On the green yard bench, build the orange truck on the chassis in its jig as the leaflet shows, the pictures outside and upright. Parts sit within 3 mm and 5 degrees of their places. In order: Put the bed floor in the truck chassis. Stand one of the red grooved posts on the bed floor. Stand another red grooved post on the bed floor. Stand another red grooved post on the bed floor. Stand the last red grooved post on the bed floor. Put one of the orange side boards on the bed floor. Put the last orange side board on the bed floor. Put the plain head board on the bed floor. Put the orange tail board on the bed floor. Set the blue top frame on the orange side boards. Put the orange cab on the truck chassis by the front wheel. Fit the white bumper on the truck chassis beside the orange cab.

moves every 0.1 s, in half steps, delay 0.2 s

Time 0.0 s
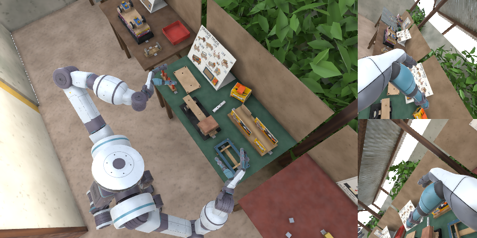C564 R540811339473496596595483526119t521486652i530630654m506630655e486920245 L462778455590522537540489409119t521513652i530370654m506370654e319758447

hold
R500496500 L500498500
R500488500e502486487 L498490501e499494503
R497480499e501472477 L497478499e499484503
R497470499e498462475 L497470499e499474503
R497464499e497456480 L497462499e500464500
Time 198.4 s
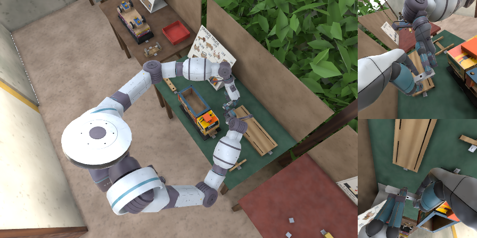C564 R549854434471514595504599486002t521541653i524572655m509555579e505855295 L555853445500600498444501583019t522469653i523414655m509446586e434795474

L500496500m500501504
L500480500m500500503
L500462500
L501448502
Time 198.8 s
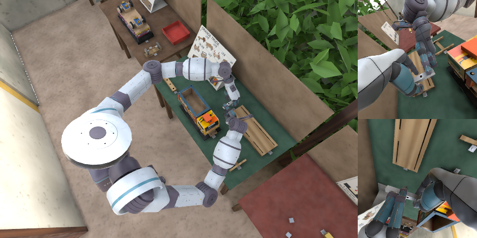C564 R549854434471514595504599486002t521541653i524572655m509555579e505855295 L555852445500600498444501583020t522470653i523414655m509446592e434794474

Rt503513496m500501499 L498448501
L500466500
Le503488501
L500500500
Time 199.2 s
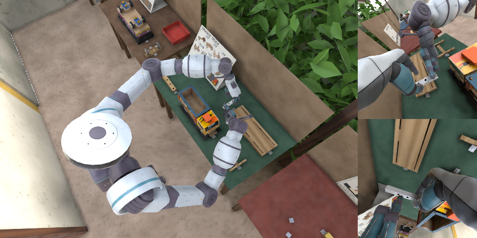C564 R548854434471514595504599486002t522541653i524572655m509556578e505855295 L555842445500600498444501583020t522470653i523414655m509446593e434790475

hold
L498498501498498501500
L488488502496494506500
L473474503491486510500
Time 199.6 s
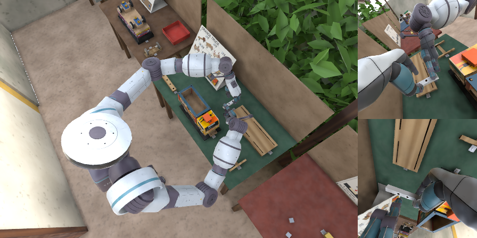C564 R549854434471514595504599486002t522541653i524572655m509556578e505855295 L555842445499600498443501582020t522470653i523414655m509446593e434789475

L449468507480476511500
R500496500 L429470509472466511500
R499482496 L413474510468462511500e391510547
R497462486502500499500 L408476510466460512500e380506545
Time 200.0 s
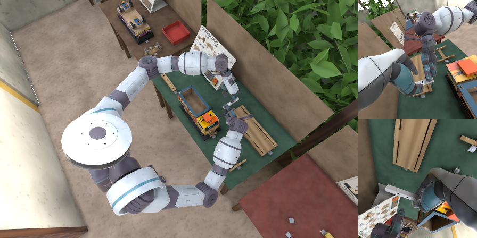C564 R549854434471514595504599486002t522541653i524572655m509556578e505855295 L546836446493599486430506571020t522470653i523414655m509446593e423789481

R491450461 L405484507465460514500e376508538
R483448436 L403488501463460515500e373510530
R471464415501500502500 L402494497463460517500e371508524
R462486405 L402496497463460517500e371502518
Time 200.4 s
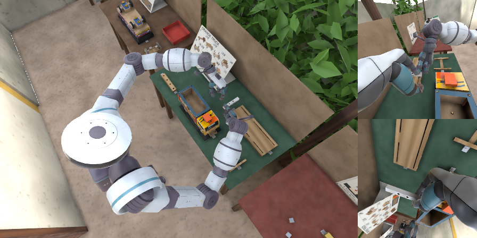C564 R547845427471514595504599487002t522541653i524572655m509556578e506854290 L526832446492592461412512545020t522470653i523414655m509446593e398790489

R456506401503500501500 L399504496462462519500e372498509
R456512401 L401506493462464519500e375488504
R455522403503500501500 L406514490464466518500
R452532407 L413524487467468520500
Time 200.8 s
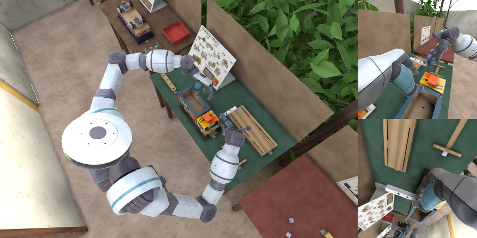C564 R538844407472513595504599487002t522541653i524571655m509556578e500858270 L506831444496578438401508515020t522470653i523414655m509446593e371789492

R449540412503500501500 L435526490475476515500
R448550422 L459524493484486510500
R449572448501500502500 L482518496491494505500
R452584476501502502500
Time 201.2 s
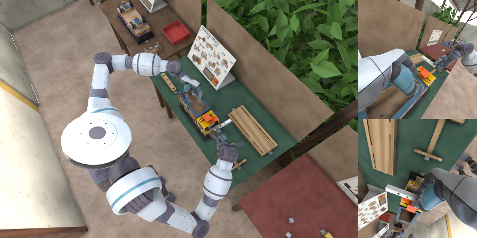C564 R527852389473512596503599488002t522541653i524571655m509556578e487861250 L491835441502566425400498496020t522470653i523414655m509446593e353787491

R458588508 L501502502
R467584528
R477566531
R484546522500500500500
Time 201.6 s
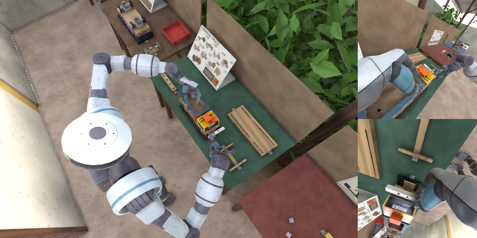C564 R519870388474511596502599489002t522541653i524571655m509556578e475866245 L491836441502565424400497495020t522470653i523414655m509446593e352788491

R495522510
R499508503
hold
hold
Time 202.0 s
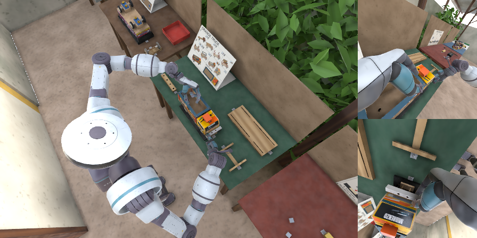C564 R517876391473511596502599489002t522541653i524571655m509556578e472868247 L491836441502565424400497496020t522470653i523414655m509446593e352788491

R498502501
R497504503
R499506503
R498506501
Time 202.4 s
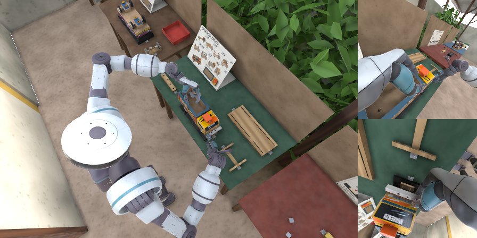C564 R516876392474511596502599489002t522541653i524571655m509556578e472868247 L491836441502565424400497496020t522470653i523414655m509446593e353788491

R500506500
R500506500
R500504500
hold
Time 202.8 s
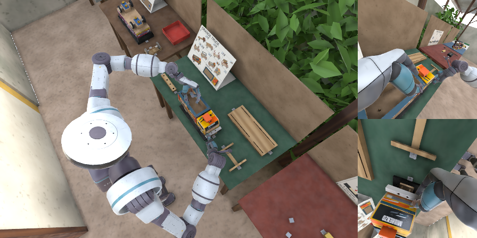C564 R516878392474511596502599489002t522541653i524571655m509556578e472868247 L491836441502565424400497496020t522470653i523414655m509446593e353788491

R500502500
R500502500502502499500
R502502499502498499500
R504502499500494500500
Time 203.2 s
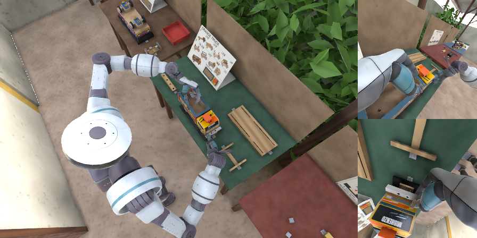C564 R516878392474511596502599489002t522541653i524571655m509556578e471868247 L491836441502565424400497496020t522470653i523414655m509446593e352788491

R503502501500498500500
R497502503500504500500
R494500502
R496500499
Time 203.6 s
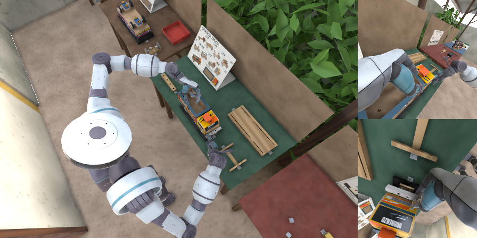C564 R516878392474511596503599490002t522541653i524571655m509556578e471868247 L491836441502565424400497496020t522470653i523414655m509446593e353788491

R499502498
R502504499
R502506499500498500500
hold
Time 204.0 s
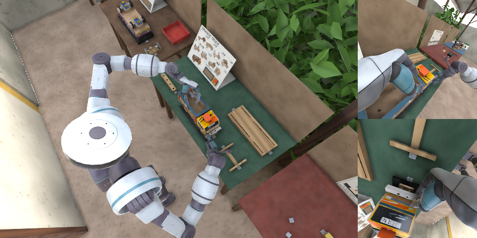C564 R516879392474511596503599490002t522541653i524571655m509556578e471868247 L491836441502565424400497496020t522470653i523414655m509446593e352788491

R500502500
hold
hold
hold
R500506500499500498500
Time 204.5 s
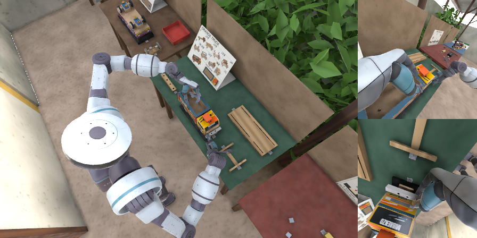C564 R516879392473511596503599490002t522541653i524571655m509556578e471868247 L491836441502565424400497496020t522470653i523414655m509446593e353788491

R500510500
R500514500
R500512500
R500508500499500498500
Rt501511497i501490497
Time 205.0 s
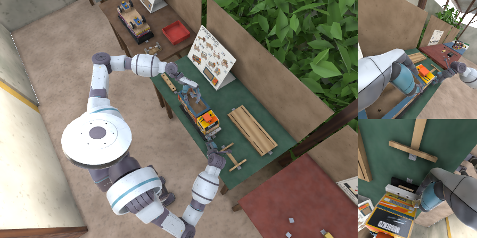C564 R516882392473511596503599489002t522541653i524571655m509556578e470869247 L491836441502565424400497496020t522470653i523414655m509446593e353788491

Rt500504499i500497499
Rt501500500i500501500
Rt500499500
Ri500501500
Rt500499500i500501500
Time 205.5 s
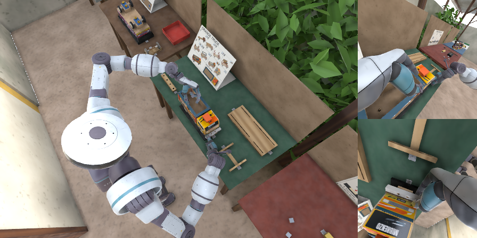C564 R516882392473512596504599489006t522538653i524573655m509556578e470869247 L491836441502565424400497496020t522470653i523414655m509446593e353788491

Rt500498500i499503500
Rt500494500i499508500m500498503
Rt500493500m500499505
Rt500493500m500499510
hold
Rm500501505
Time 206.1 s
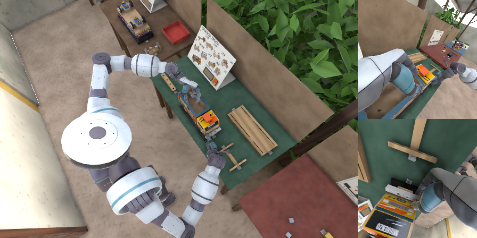C564 R516882392473512596504599489014t522533653i523581655m509554582e470869247 L491836441502565424400497496020t522470653i523414655m509446593e353788491

R500500500m500500503
R503498491m499500503
R507496477t499499500
R511494465t500502500m500500502
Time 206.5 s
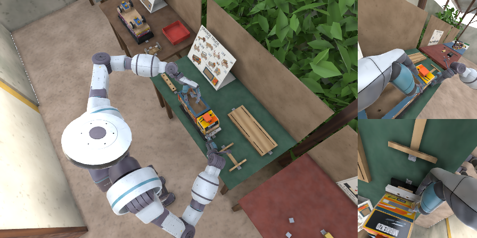C564 R516882391473512596504599489017t522530653i523581655m509554590e470868247 L491836441502565424400497496020t522470653i523414655m509446593e352788491

R511492458t500504500
R512486456t500504500
R512480460t500503500
R513478464
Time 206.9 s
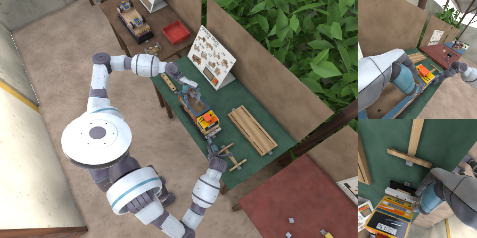C564 R519881384473512596504599489015t522533653i523581655m509554592e470866240 L491836441502565424400497496020t522470653i523414655m509446593e352788491

R509480470
R506488479
hold
hold
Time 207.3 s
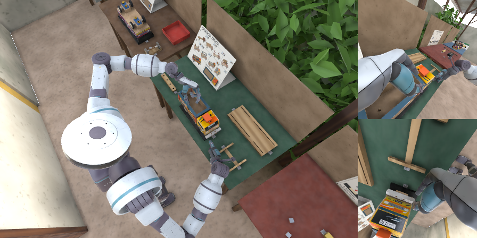C564 R521876377473512596504599489012t522535653i523581655m509554592e471863234 L491836441502565424400497496020t522470653i523414655m509446593e352788491

hold
hold
R498488488t500499500i500501499 L501484502t500502501i500498500
R497476472t499495500i499505499 L501466504t500506501i499494500
R492474444t500492500i499508500 L501440504t500509500i499491500
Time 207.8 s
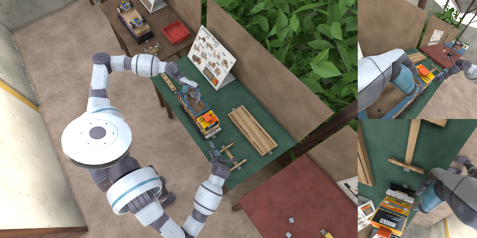C564 R521876376473512596504599489012t522535653i523581655m509554593e471862233 L491836441502565424400497496020t522470653i523414655m509446593e352787491

R486480420t500490500i499510500 L500426500t500510500i499490500
R480482410t500489500i499511500 L501418496t500511500i499490500
R479482414t500489500i499511500 L501422496t500508500i500492500e502472506
R484478440t500489500i499510500 L501438497e504476505
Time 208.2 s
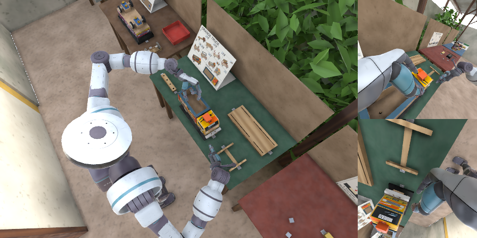C564 R519871364473512596504599489027t521525653i522591655m509554593e466856219 L491823441502565424400497495036t521481653i521403655m509446593e352783491

R493476467 L503458501
R498482488i500503500 L503480501
L501494502
hold
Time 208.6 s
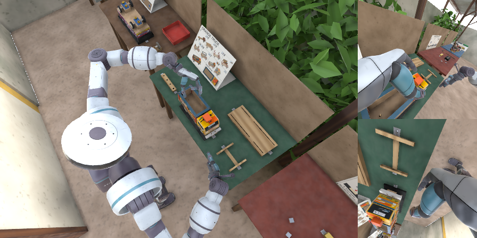C564 R515866352473512596504599489045t521513653i521603655m509554593e463850211 L492811441502565424400497495045t521487653i522397655m509446593e352780492

hold
hold
hold
hold
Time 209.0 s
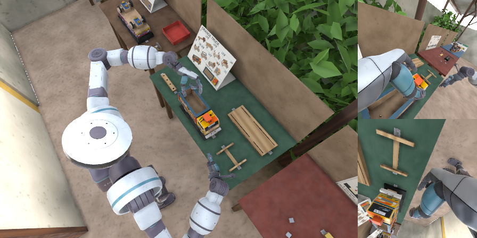C564 R515866352473512596504599489045t521513653i521603655m509554593e463850211 L491811441502565424400497495045t521487653i522397655m509446593e352780492

hold
hold
hold
hold
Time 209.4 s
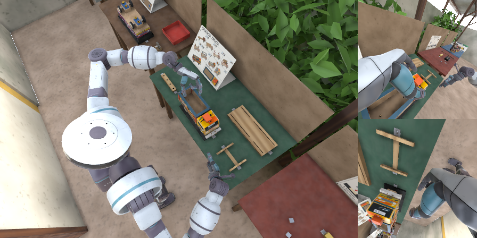C564 R515866352473512596504599489045t521513653i521603655m509554593e463850211 L492811441502565424400497495045t521487653i522397655m509446593e352780492

hold
hold
hold
hold
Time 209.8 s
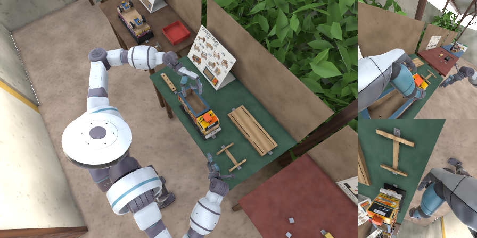C564 R515866352473512596504599489045t521513653i521603655m509554593e463850211 L491811441502565424400497495045t521487653i522397655m509446593e352780492

done
